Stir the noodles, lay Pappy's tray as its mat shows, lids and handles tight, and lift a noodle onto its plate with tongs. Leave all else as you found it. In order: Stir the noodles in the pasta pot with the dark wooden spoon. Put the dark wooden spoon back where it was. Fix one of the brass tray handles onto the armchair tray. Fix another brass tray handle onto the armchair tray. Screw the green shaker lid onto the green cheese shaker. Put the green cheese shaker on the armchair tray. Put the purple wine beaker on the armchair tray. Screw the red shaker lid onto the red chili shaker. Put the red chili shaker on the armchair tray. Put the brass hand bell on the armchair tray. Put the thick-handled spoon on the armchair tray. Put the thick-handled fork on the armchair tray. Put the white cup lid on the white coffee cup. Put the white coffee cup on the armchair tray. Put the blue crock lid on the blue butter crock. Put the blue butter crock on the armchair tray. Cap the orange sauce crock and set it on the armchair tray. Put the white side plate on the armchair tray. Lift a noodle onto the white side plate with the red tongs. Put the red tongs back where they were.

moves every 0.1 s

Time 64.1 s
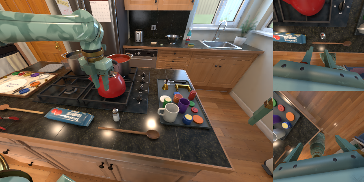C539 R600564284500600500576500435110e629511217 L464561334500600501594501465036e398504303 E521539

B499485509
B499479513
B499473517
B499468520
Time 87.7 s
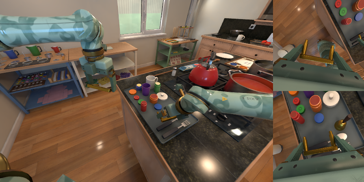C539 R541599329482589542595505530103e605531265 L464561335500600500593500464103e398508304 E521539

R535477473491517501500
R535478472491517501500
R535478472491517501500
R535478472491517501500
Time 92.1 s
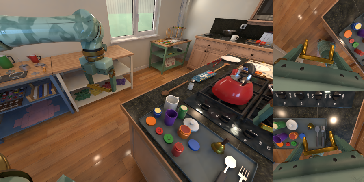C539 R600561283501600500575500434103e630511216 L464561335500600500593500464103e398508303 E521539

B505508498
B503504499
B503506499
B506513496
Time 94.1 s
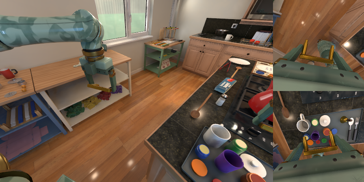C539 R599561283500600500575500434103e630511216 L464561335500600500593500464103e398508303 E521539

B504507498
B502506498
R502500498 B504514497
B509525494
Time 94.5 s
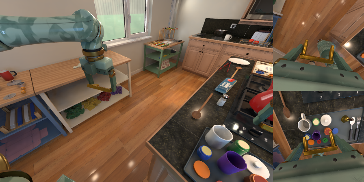C539 R599561283499600500575501434103e628511218 L464561335499600500593501464103e396508305 E521539

B513536491
B516545489
B518552487
B521558485
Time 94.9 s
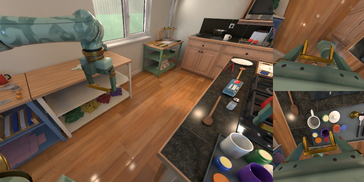C539 R599561283500600500575500434103e631511216 L464561335500600500593500464103e399508302 E521539

B522562484
B523565484
B523564484
B523563485
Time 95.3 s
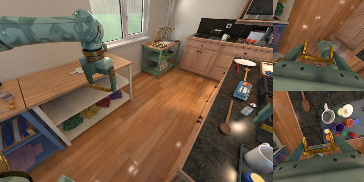C539 R599561283500600500575500434103e632511215 L464561335500600500593500464103e400508301 E521539

B521558486
B519552487
B516545488
B512536491
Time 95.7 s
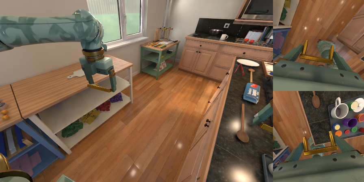C539 R599561283500600500575500434103e631511215 L464561335500600500593500464103e399508302 E521539

B508525494
B505514497
B503506496
B505504489
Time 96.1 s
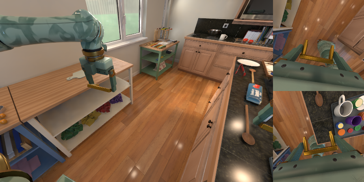C539 R599561283500600500575500434103e629511217 L464561335500600500593500464103e398508304 E521539

B511506478
B517510466
B522514458
B524515452
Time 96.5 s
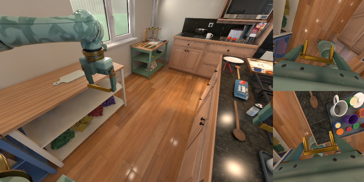C539 R599561283500600500575500434103e630511217 L464561335500600500593500464103e397508301 E521539

B525515451
B523514453
B520513459
B515510469
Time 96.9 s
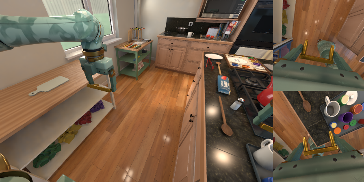C539 R599561283500600500575500434103e629511217 L464561335500600500593500464103e397508302 E521539

B510506480
B505503490
B505505487
B510512474
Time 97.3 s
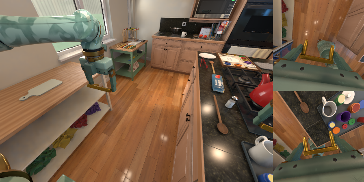C539 R599561283500600500575500434103e629511218 L464561335500600500593500464103e397509303 E521539

B517519458
B521524447
B523525442
B523524443
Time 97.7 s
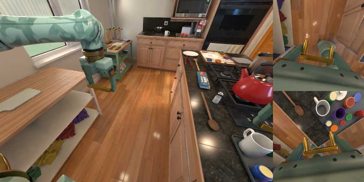C539 R599561283500600500575500434103e630511218 L464561335500600500593500464103e397508300 E521539

B520521450
B514516463
B508509480
B504506488
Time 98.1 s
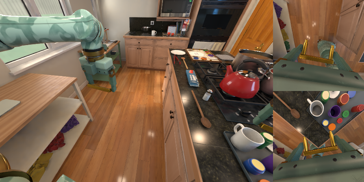C539 R599561283500600500575500434103e629511216 L464561335500600500593500464103e398508303 E521539

B505511480
B510520463
B515528447
B518533439
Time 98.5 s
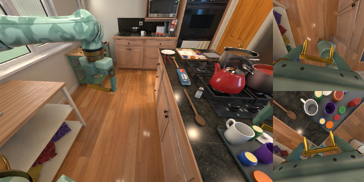C539 R599561283500600500575500434103e631511218 L464561335500600500593500464103e397508301 E521539

B517533438
B515528446
B511520462
B505510481
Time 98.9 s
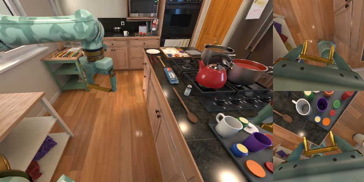C539 R599561283500600500575500434103e630511217 L464561335500600500593500464103e398508303 E521539

hold
hold
hold
hold
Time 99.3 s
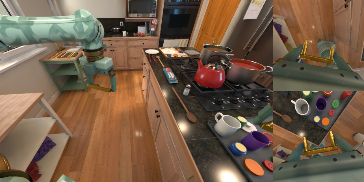C539 R599561283500600500575500434103e629511217 L464561335500600500593500464103e398508305 E521539

hold
hold
hold
hold
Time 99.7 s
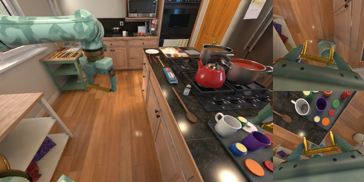C539 R599561283500600500575500434103e629511217 L464561335500600500593500464103e398508304 E521539

hold
hold
B501500500
B503502499
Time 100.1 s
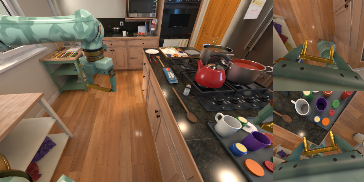C539 R599561283500600500575500434103e629511217 L464561335500600500593500464103e398508304 E521539

B506503499
B508505498
B511506498
B514508497
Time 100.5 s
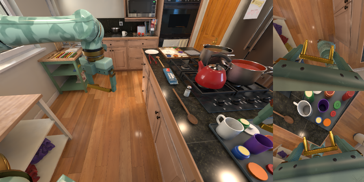C539 R599561283500600500575500434103e629511217 L464561335500600500593500464103e398508304 E521539

B517509496
B519510496
B521511495
B522512495
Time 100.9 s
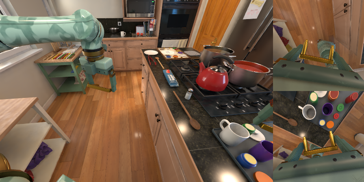C539 R599561283500600500575500434103e629511217 L464561335500600500593500464103e398508304 E521539

B524514494
B526515494
B528515494
B529515494
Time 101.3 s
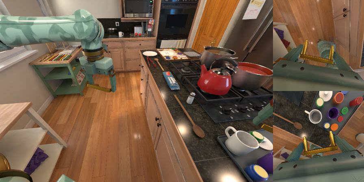C539 R599561283500600500575500434103e629511215 L464561335500600500593500464103e398508302 E521539

B530516494
B530517493
B531517493
B531517493
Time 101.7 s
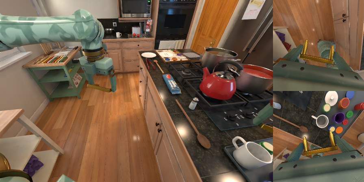C539 R599561283500600500575500434103e630511215 L464561335500600500593500464103e398508302 E521539

B530516494
B530516493
B530516493
B528516494
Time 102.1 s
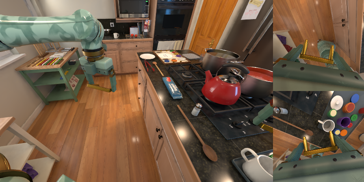C539 R599561283500600500575500434103e629511215 L464561335500600500593500464103e398508303 E521539

B527515495
B526514494
B524513494
B522512495
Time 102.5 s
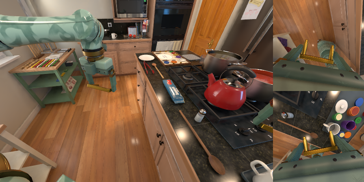C539 R599561283500600500575500434103e629511216 L464561335500600500593500464103e398508304 E521539

B520511496
B518510496
B516508496
B513507497
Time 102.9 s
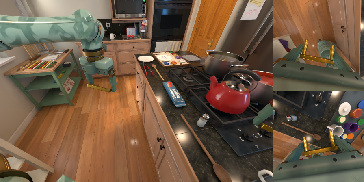C539 R599561283500600500575500434103e629511216 L464561335500600500593500464103e398508303 E521539

B510506498
B508504499
B505503499
hold
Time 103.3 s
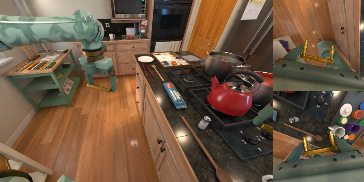C539 R599561283500600500575500434103e629511216 L464561335500600500593500464103e398508304 E521539

B502501499
B504502499
B507504499
B509507498
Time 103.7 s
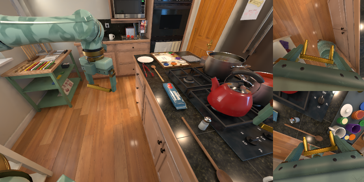C539 R599561283500600500575500434103e629511217 L464561335500600500593500464103e398508305 E521539

B512509497
B515510496
B518512496
B520514496
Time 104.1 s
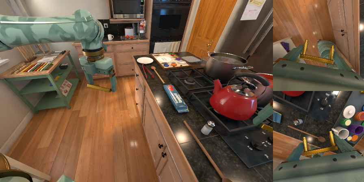C539 R599561283500600500575500434103e629511216 L464561335500600500593500464103e398508303 E521539

B522515495
B524516495
B526517494
B527518494
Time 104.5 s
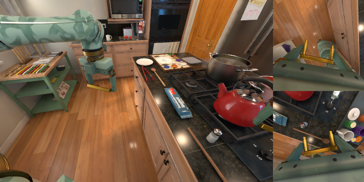C539 R599561283500600500575500434103e629511216 L464561335500600500593500464103e398508303 E521539

B528519494
B529520494
B530520493
B530520493
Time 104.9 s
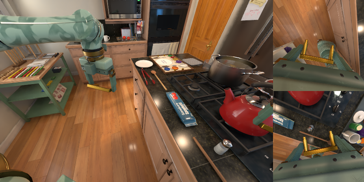C539 R599561283500600500575500434103e630511215 L464561335500600500593500464103e398508302 E521539

B531521493
B530521494
B529520494
B529519494
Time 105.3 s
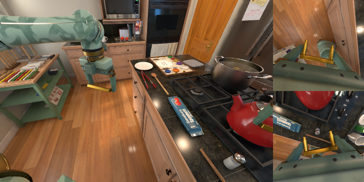C539 R599561283500600500575500434103e630511215 L464561335500600500593500464103e398508302 E521539

B528518494
B526517494
B524516494
B522515495
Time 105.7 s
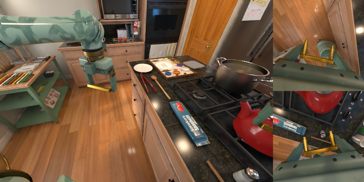C539 R599561283500600500575500434103e630511215 L464561335500600500593500464103e398508303 E521539

B521514496
B518513496
B516511496
B513509497
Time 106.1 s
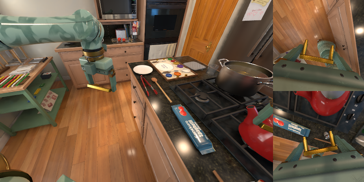C539 R599561283500600500575500434103e629511216 L464561335500600500593500464103e398508303 E521539

B510507498
B507505499
B504503499
hold
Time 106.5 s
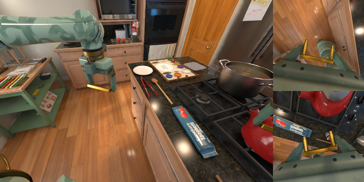C539 R599561283500600500575500434103e629511216 L464561335500600500593500464103e398508304 E521539

B502501499
B505504499
B508507498
B511510498
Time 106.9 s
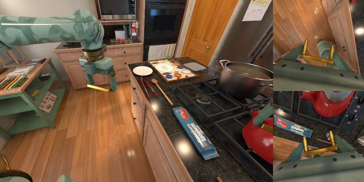C539 R599561283500600500575500434103e629511217 L464561335500600500593500464103e397508305 E521539

B514512497
B517515496
B519517495
B522519495
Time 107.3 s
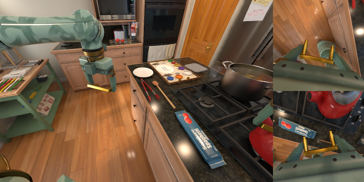C539 R599561283500600500575500434103e630511216 L464561335500600500593500464103e398508303 E521539

B524520495
B525522494
B527523494
B528524494
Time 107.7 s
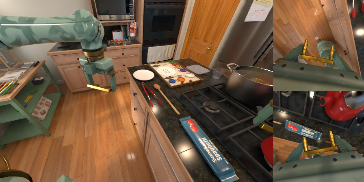C539 R599561283500600500575500434103e629511217 L464561335500600500593500464103e398508305 E521539

B529525493
B530526493
B531527493
B530526493
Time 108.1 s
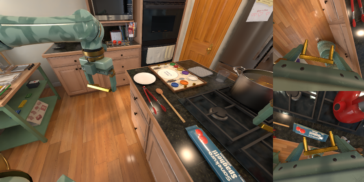C539 R599561283500600500575500434103e630511215 L464561335500600500593500464103e398508302 E521539

B529526493
B529525494
B528524494
B527523494
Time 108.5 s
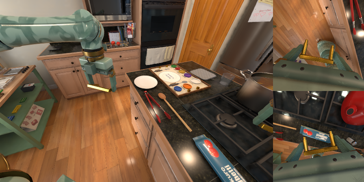C539 R599561283500600500575500434103e629511217 L464561335500600500593500464103e398508304 E521539

B525522494
B523520495
B521518495
B518516496
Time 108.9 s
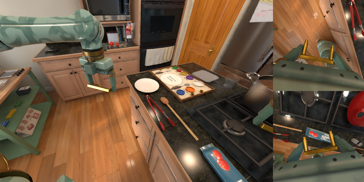C539 R599561283500600500575500434103e629511216 L464561335500600500593500464103e398508304 E521539

B516514496
B513511497
B510508498
B507506498
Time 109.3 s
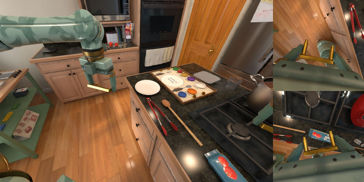C539 R599561283500600500575500434103e629511216 L464561335500600500593500464103e398508304 E521539

B504504499
B502502499
B503503500
B506506498
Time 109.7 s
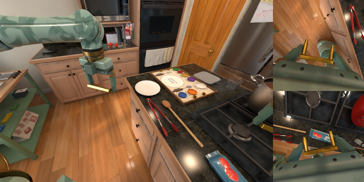C539 R599561283500600500575500434103e629511217 L464561335500600500593500464103e398508305 E521539

B509510497
B512514496
B516517496
B519520495
